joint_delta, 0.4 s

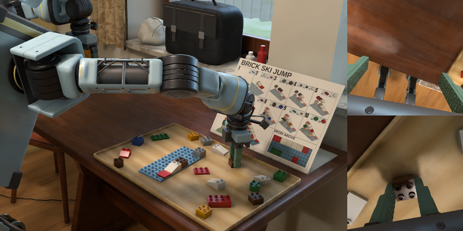R joints -50 119 46 68 110 -61 40, 524 -564 23, 0 0 -100, -65 -76 0, 30. L joints 129 19 -85 106 102 -96 87, 431 31 245, 0 0 -100, 0 -100 0, 110. Torso joints 380. Base. Camera -590 -1144 711, 74 55 -39, 60 -80 2

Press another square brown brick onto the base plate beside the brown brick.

R615428470706399465498470
